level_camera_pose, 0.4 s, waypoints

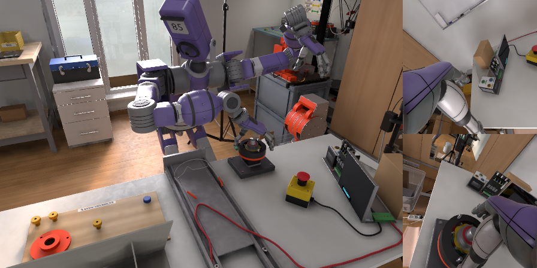R 193 584 923, 0 100 7, 100 0 -5, 96, tips 15 -19 119, 21 112 121, 4 114 121, -12 113 118. L 427 353 1104, 0 100 0, -69 0 72, 96, tips 15 12 123, 21 -106 124, 4 -106 125, -13 -107 122. Base. Camera 688, -1 50 87, 100 1 0
R548646481500600507600500495096t500500500i500500500m500500500r500500500 L607588526500600500431500572096t500500500i500500500m500500500r500500500 B500500500

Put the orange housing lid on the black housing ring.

R546635479500600507600500495096t500505503i500493503m500495503r500496502
